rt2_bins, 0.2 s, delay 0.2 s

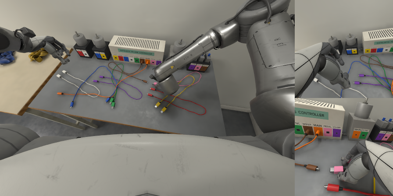R 526 -73 839, 23 35 -91, 84 -54 0, 13, tips 15 30 134, 17 71 135, 7 46 77, -11 43 70. L 529 397 1047, 9 -33 -94, -96 -26 0, 13, tips 16 -30 122, 18 -72 123, 7 -47 80, -11 -43 71. Base. Head 0 62. Camera 119 2 1391, 47 0 -88, 0 -100 0

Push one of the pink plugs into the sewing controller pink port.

0 128 127 132 128 128 128 222 128 128 128 128 128 128 128 128 128 128 128 128 128 128 128 128 128 128 221 128 128 128 128 128 128 128 128 128 128 128 128 128 128 128 128 128
